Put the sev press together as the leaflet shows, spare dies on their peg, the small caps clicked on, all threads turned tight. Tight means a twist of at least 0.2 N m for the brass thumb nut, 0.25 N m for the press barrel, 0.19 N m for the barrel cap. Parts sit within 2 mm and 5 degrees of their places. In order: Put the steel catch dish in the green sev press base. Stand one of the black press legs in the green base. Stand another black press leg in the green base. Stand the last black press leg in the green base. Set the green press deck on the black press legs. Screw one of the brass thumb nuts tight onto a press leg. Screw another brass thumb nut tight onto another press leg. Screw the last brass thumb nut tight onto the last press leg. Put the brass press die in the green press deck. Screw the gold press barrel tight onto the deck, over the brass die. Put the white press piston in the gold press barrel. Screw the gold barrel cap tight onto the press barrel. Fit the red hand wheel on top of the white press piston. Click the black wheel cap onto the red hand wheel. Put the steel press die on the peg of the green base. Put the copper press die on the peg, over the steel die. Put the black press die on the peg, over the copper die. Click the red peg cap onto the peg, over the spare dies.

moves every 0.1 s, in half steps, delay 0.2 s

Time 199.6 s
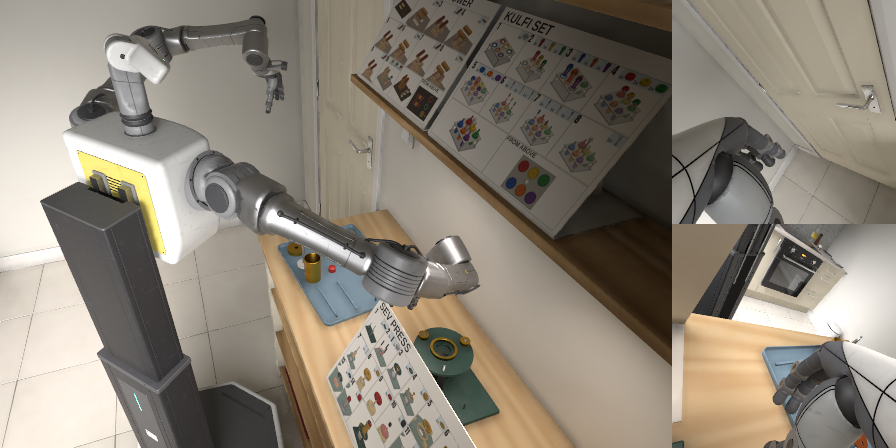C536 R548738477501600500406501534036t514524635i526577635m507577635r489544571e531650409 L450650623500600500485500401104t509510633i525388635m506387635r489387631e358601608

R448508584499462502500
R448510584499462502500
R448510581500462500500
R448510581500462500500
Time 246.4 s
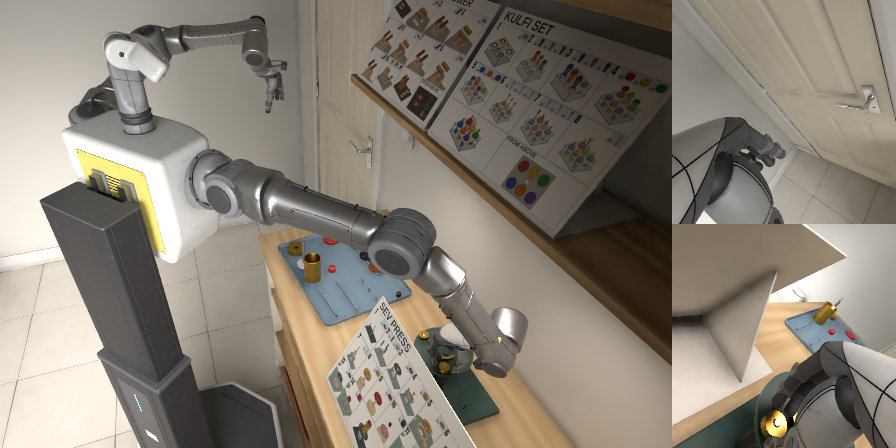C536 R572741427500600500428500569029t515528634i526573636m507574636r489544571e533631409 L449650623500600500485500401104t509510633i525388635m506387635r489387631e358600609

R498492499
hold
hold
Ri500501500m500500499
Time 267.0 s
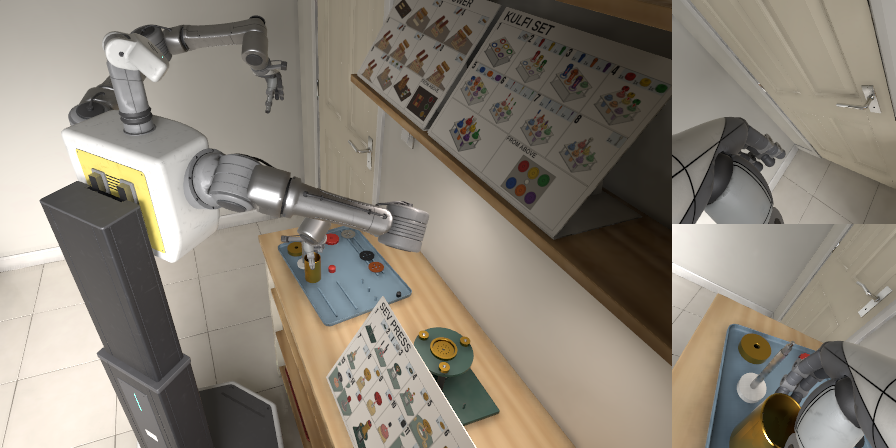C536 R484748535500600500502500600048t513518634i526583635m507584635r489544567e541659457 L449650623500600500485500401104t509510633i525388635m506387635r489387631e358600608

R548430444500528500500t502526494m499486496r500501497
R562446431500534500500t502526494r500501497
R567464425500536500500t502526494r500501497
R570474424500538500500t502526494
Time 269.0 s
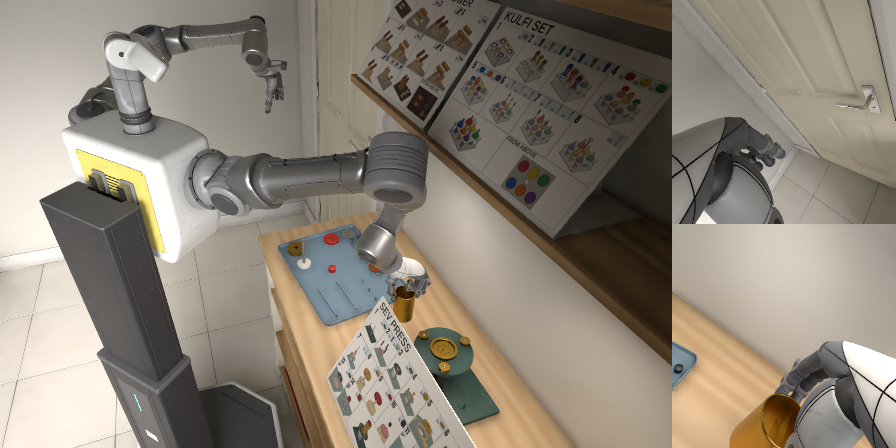C536 R552721466499600500595501530048t513518634i526583635m507583635r489546560e527596414 L449650623500600500485500401104t509510633i525388635m506387635r489387631e358600609

R567482425500538500500t501526494e489490494
R566488427500538500500t501526494
R558498438498532499500t501526494
R542512452498524499500t501526494
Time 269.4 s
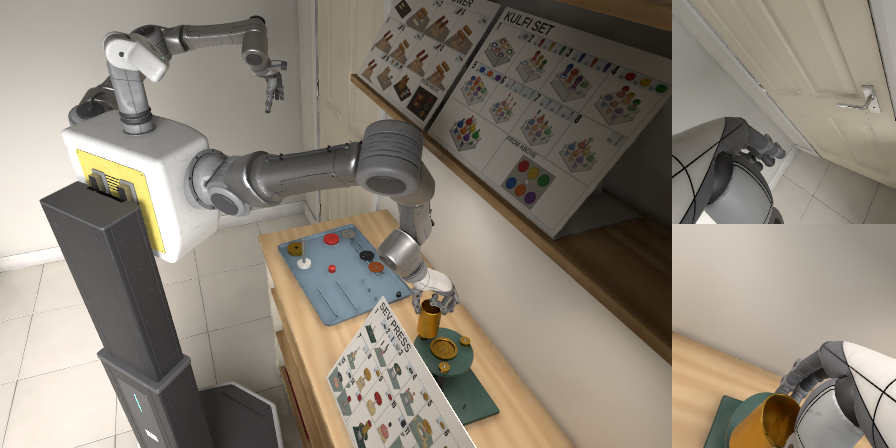C536 R566718451499600501600501503048t513518634i526582635m507583635r489546560e524591413 L449650623500600500485500401104t509510633i525388635m506387635r489387631e358600609

R524518472499514497500t501526494
Rt501526494
Rt501526494
R494494499500500500500t501526494
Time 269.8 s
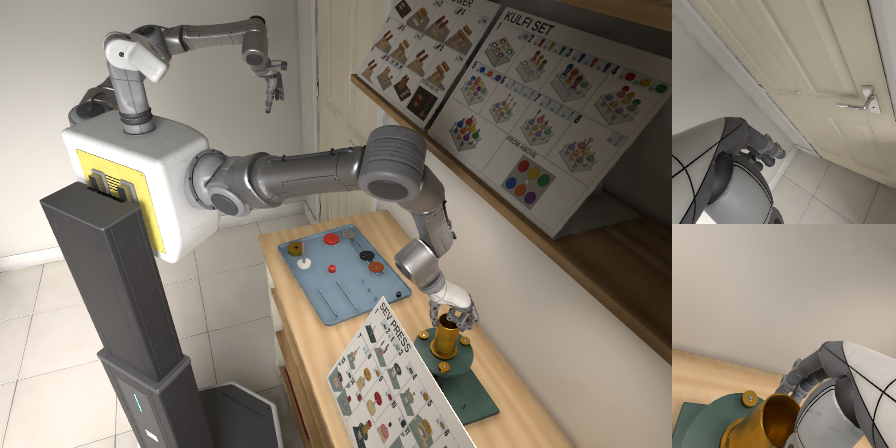C536 R575721442500600500599500488048t513518634i526583635m507583635r489546560e525593413 L450650623500600500485500401104t509510633i525388635m506387635r489387631e358600609

Rt501526494
R496496498t501526494
Rt501526494
R497500501t501526494
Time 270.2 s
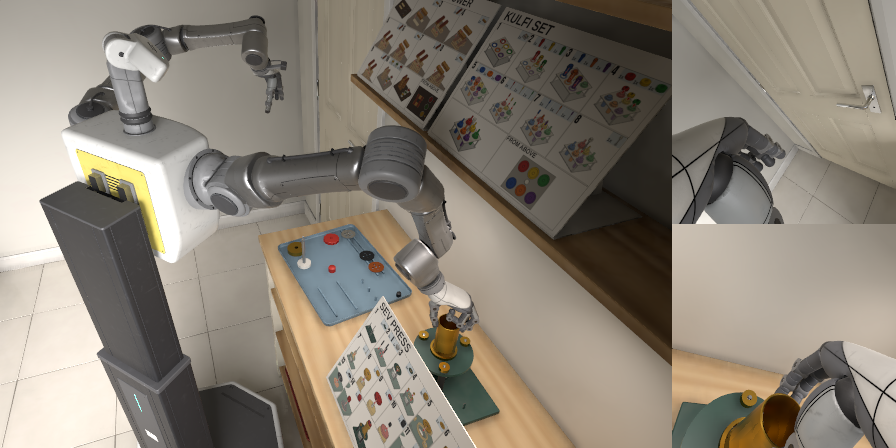C536 R575721442500600500599500488048t513518634i526582635m507583635r489546560e526593413 L449650623500600500485500401104t509510633i525388635m506387635r489387631e358600609

R496504500t501526494
R496508500t501526494
R496512498t501526494
R496512498t501526494
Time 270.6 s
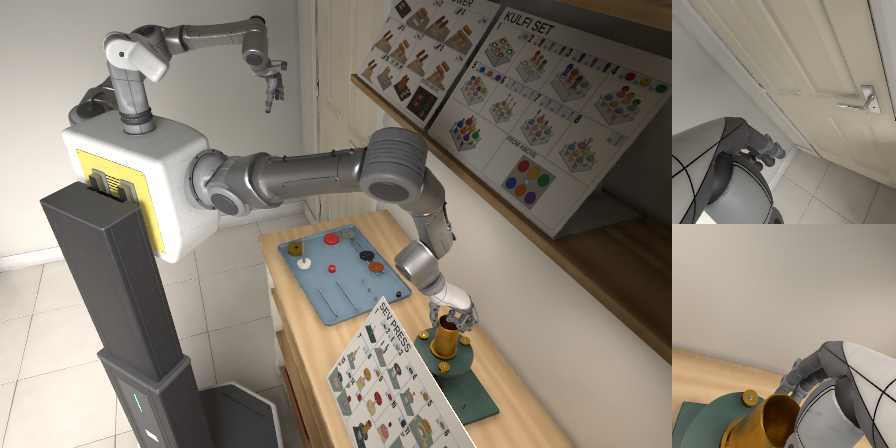C536 R575722442500600500599500488048t513518634i526582635m507583635r489546560e526594413 L449650623500600500485500401104t509510633i525388635m506387635r489387631e358600609

R496504498500500500500t501526494
Rt501527494m500487497
Rt501527494
Rt501527494
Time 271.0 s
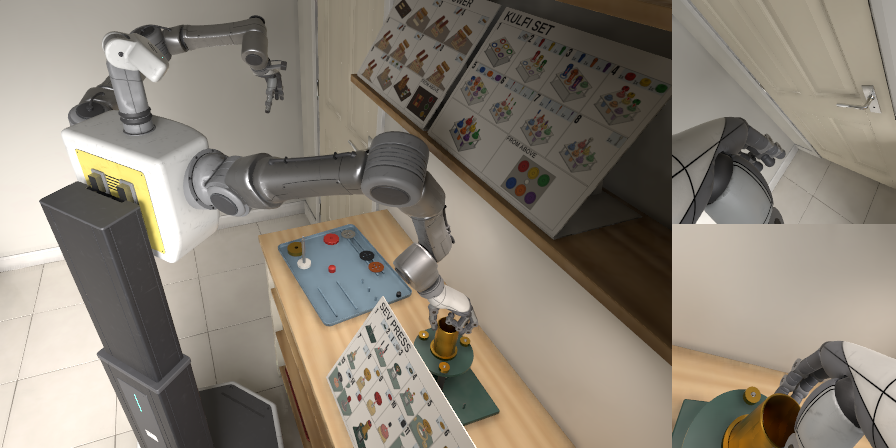C536 R575724442499600500599501488048t513518634i526582635m507583635r489546560e527596413 L449650623500600500485500401104t509510633i525388635m506387635r489387631e358600609

R498500499500524500500t501527494
R498500499500566500500t501527494
R498500499500598500500t501527494
R498500499500610500500t501527494
R498500499500612500500t501527494
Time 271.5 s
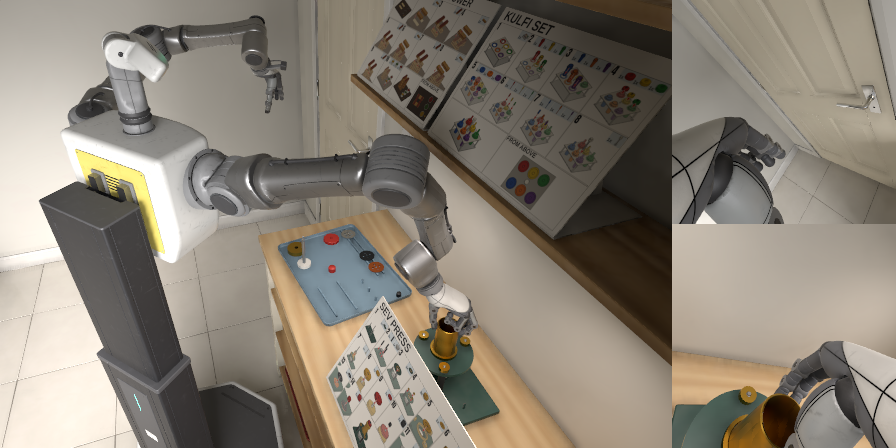C536 R575724442500600501595500468048t513518634i526582635m507583635r489546560e528598414 L449650623500600500485500401104t509510633i525388635m506387635r489387631e358600609

R498500499500612500500t501527494
R498500499500612500500t501527494
R498500499499612502500t501527494
R498500499499612502500t501527494
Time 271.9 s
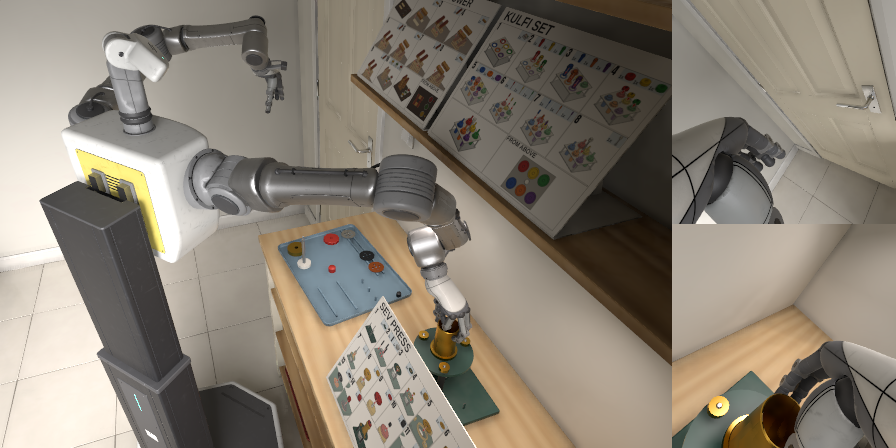C536 R575724442501600501545501411048t513518634i526582635m507583635r489546560e533609416 L449650623500600500485500401104t509510633i525388635m506387635r489387631e358600609

R498500499500612500500t501527494
R496500498500612500500t501527494
R496500498500612500500t501527494
R496500498500612500500t501527494e505534507
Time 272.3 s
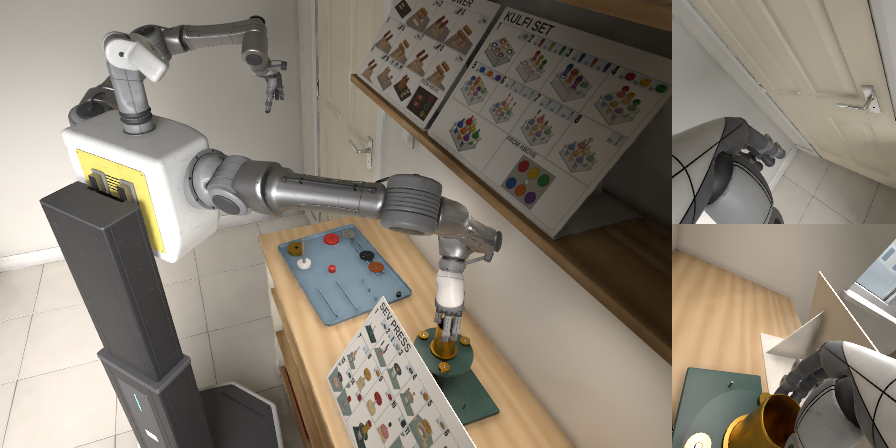C536 R575724442500600500468500405048t513518634i526582635m507583635r489546560e537619420 L449650623500600500485500401104t509510633i525388635m506387635r489387631e358600608

R496500500501612498500t501527494
R497500501501612498500t501527494
R496500498503612499500t501527494
R496500498503612499500t501527494
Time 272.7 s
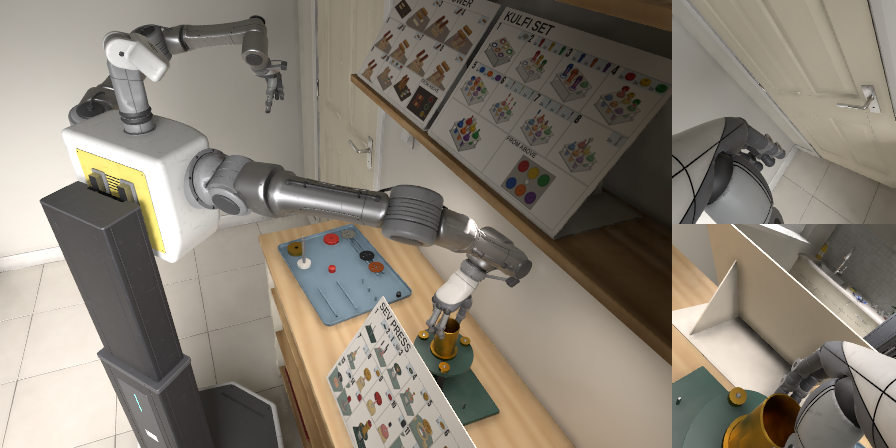C536 R575724442501600499410500456048t513518634i526582635m507583635r489546560e538625421 L449650623500600500485500401104t509510633i525388635m506387635r489387631e358600609

R496502498501612498500t501527494
R497502501500612500500t501527494
R497500501503614499500t501527494
R497500501503614499500t501527494
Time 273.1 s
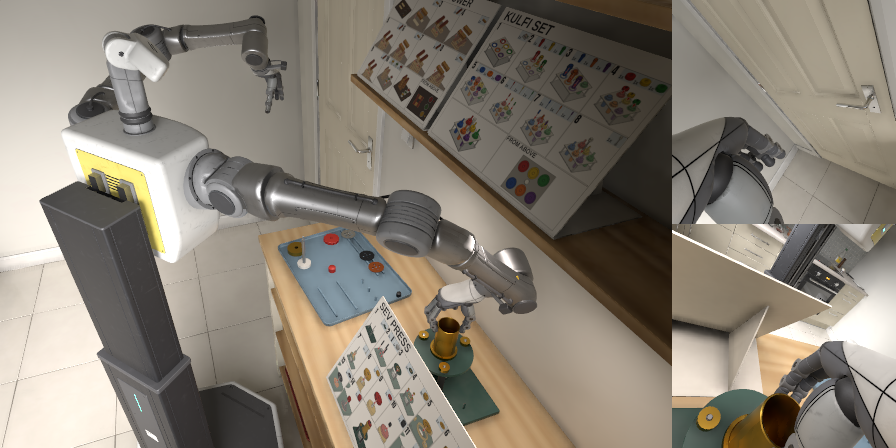C536 R575724442501600499406501533048t513518634i526582635m507583635r489546560e535625415 L449650623500600500485500401104t509510633i525388635m506387635r489387631e358600609

R497500501501612498500t501527494
R499500502501612498500t501527494
R499500502501612498500t501527494
R500500500501604498500t501527494m500488497
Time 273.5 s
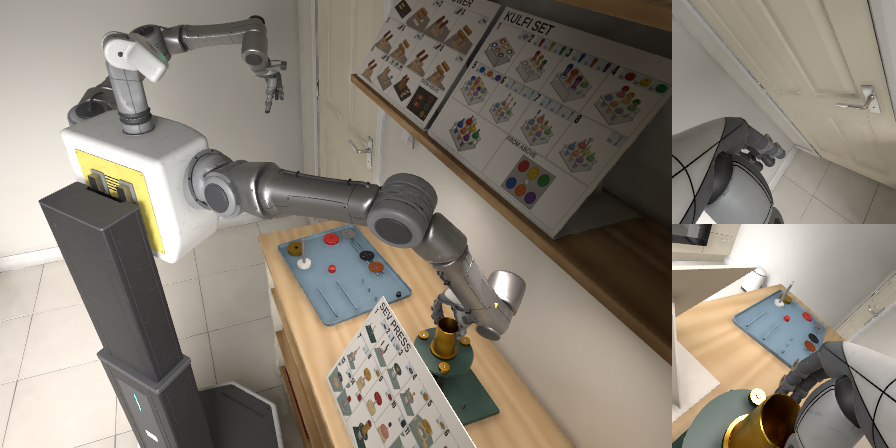C536 R575725442499600499457500590048t513518634i526582635m507583635r489546560e531612410 L449650623500600500485500401104t509510633i525388635m506387635r489387631e358600609

R498500499499588497500t501528494i498489498
R498500499498576499500t501528494
R499500497498570499500t501528494m499489497
R499500497498564499500t501528494
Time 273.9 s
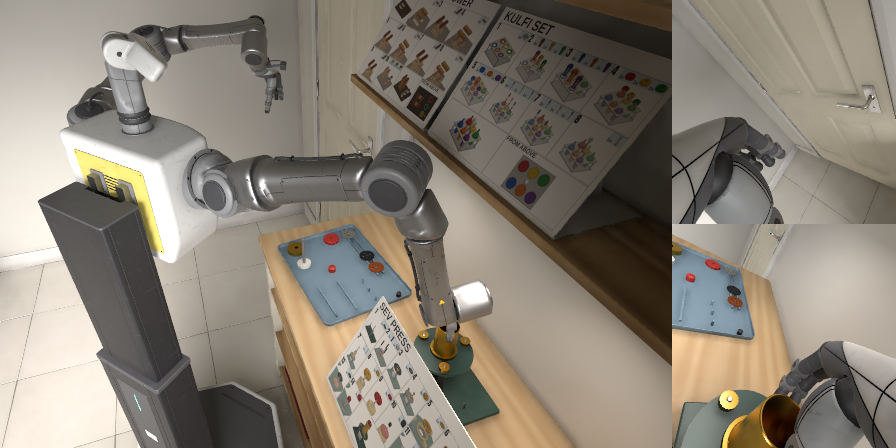C536 R575725442500600500527500596048t513517634i526581635m507582635r489546560e528599413 L449650623500600500485500401104t509510633i525388635m506387635r489387631e358600609

R496500498498558499500t501528494
R496500498500556500500t501528494
R496500500499546502500t501528494
R496500500497526501500t501528494
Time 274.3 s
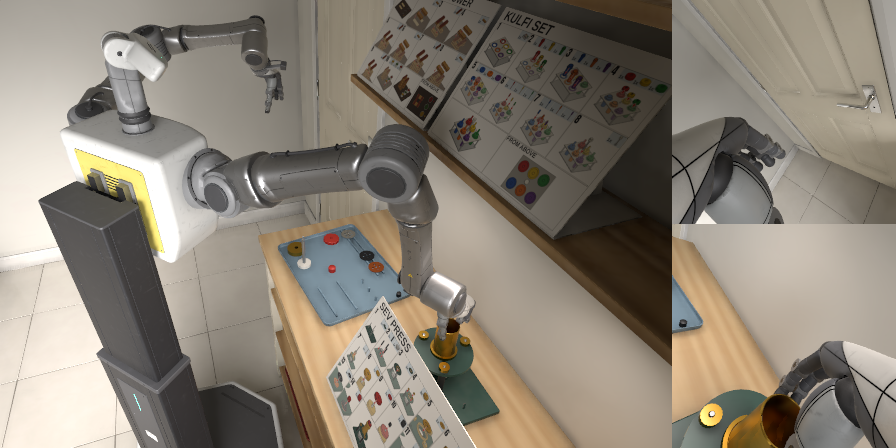C536 R575725442500600500567500574048t513517634i527581635m507582635r489546560e527594415 L449650623500600500485500401104t509510633i525388635m506387635r489387631e358600609

R496500498497510501500t501528494
R496500498t501528494
Rt501528494
Rt501528494
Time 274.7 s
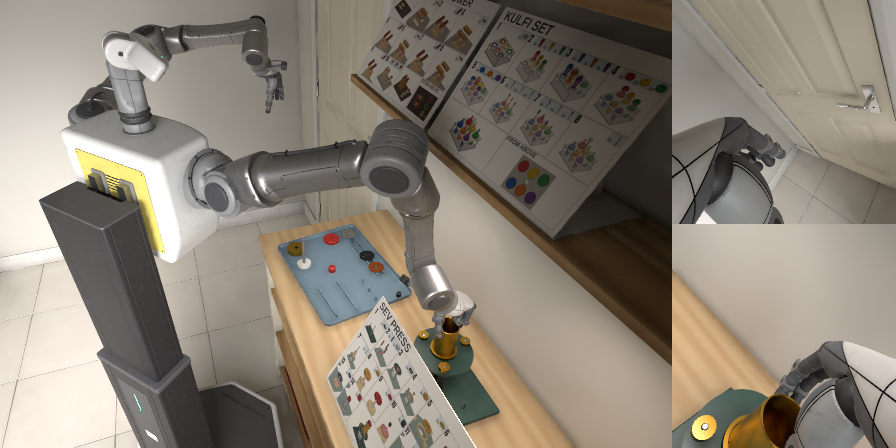C536 R575725442500600500582500558048t513517634i526581635m507582635r489546560e527593416 L449650623500600500485500401104t509510633i525388635m506387635r489387631e358600609

R496496498t501528494
Rt501528494
Rt501528494
Rt501528494
R496496498t501528494
